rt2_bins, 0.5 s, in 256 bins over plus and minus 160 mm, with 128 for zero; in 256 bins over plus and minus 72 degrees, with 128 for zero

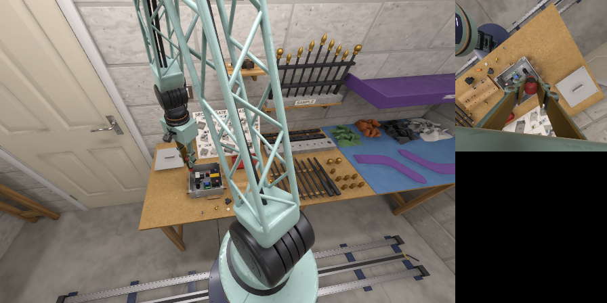R 497 -123 1048, 1 0 -100, 100 8 1, 31. Base. Head -51 47. Camera 30 149 1652, 43 -53 -73, -77 -63 0

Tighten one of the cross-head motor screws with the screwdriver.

0 128 128 134 128 128 151 255 128 128 128 128 128
